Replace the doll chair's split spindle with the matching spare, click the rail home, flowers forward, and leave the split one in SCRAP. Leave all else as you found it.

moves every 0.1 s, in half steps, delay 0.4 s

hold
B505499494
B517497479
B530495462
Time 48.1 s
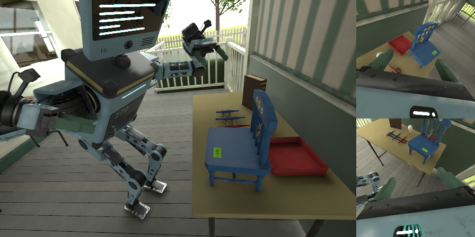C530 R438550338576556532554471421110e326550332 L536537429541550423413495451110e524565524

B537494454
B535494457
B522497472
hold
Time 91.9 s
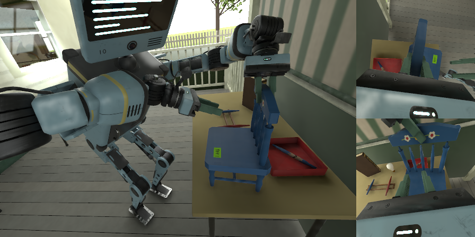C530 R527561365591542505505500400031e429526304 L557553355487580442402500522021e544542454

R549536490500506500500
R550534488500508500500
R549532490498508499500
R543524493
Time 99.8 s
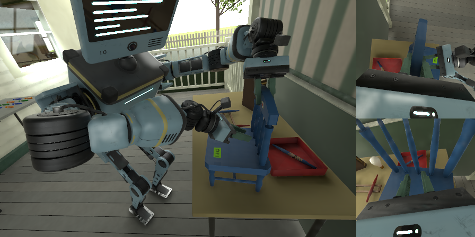C530 R549586360585551511513499401029e444537309 L557555356487580442402500522021e544543455

R500520500 L500514500
R500514500 L500516500
R500514500500500503500
hold
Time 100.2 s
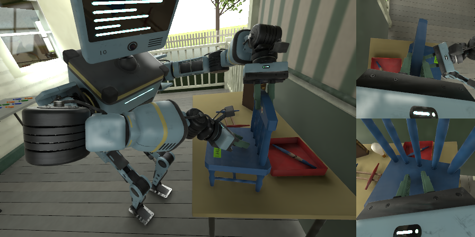C530 R547593360580557521526500403029e443534309 L557559356487580441402500522021e545545456

hold
hold
L500520500
L498524499
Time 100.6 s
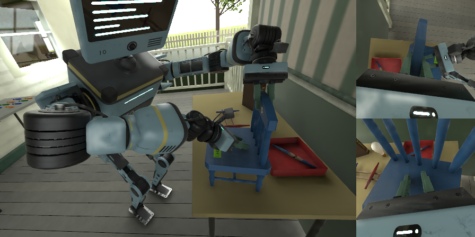C530 R547594360580556522526500403029e444536309 L557559356487580441402500522021e545546456

L498532499
L497540497
L497542497
L498544496
L497540497
L497532497
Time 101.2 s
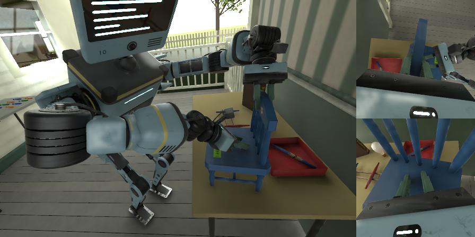C530 R547594360580556522526500404029e444536309 L557559356487580441402501522021e545546456

L498520499
L497506500
L499498502
L499492502
R498514499
hold
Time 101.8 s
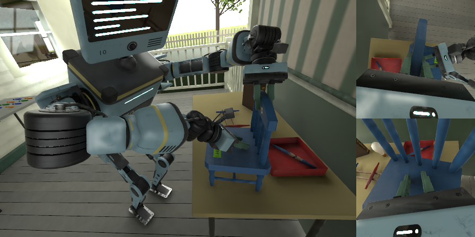C530 R547594360580556522526500404029e444536309 L557559356487580441402500522021e545546456

hold
L499492502500500500537
hold
L500498503502500501500
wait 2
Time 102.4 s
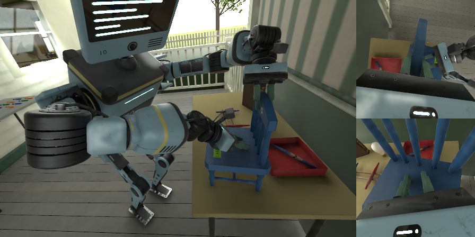C530 R548594360580556522526501404029e444536309 L557559356487580441402500522021e545546456

hold
hold
hold
R498508499 L503496503
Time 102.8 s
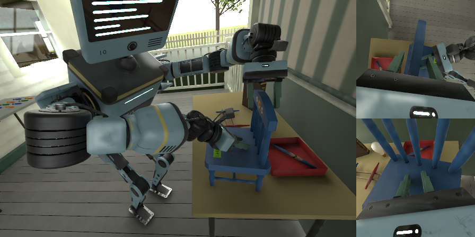C530 R547594360580556522526500404029e444536309 L557558356487580441402500522058e545545456

R498500499 L505486510
R494484500497502500500 L505468518
R485464502497502497500 L506452527
R472448505498502493500 L508438533
R458442508499502492500 L510426538
R454442510499502489500 L511424539
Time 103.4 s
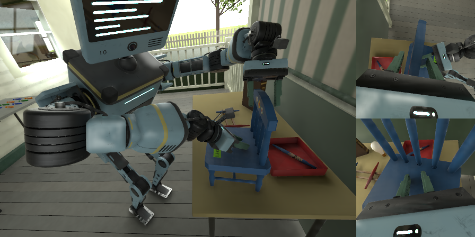C530 R547594360579557522526500403029e444535309 L557556357487580441402500522058e545545457

R454446510499502489500 L511422539
R462458507499502492500 L509436532503500500500
R475470505498502493500 L506456521
R486486504 L504478511
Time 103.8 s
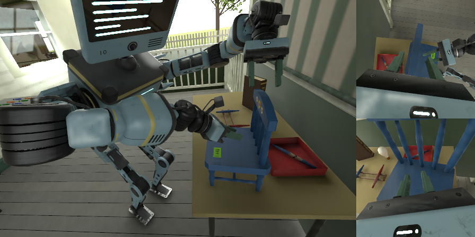C530 R540583361583553520524498403029e438531307 L559541365487580441402500522058e545538460

L503492505
L502498501
R500500500
R500500500
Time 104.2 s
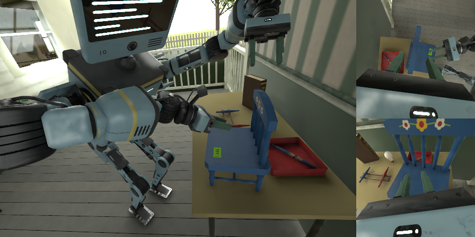C530 R533575363586548518523495403029e431529303 L560529371487580442402500522058e543530461

hold
hold
hold
hold
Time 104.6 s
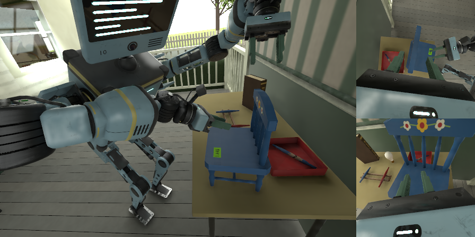C530 R533574363586548518523495403029e430529303 L561529371487580442402500522058e543530461

hold
hold
hold
hold
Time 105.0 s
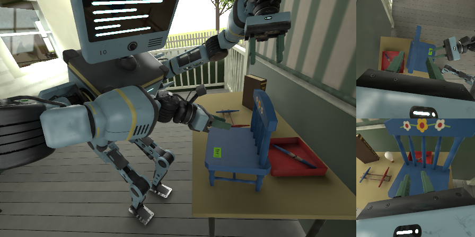C530 R533574363586548518523495403029e430529303 L561529371487580442402500522058e543530461

done
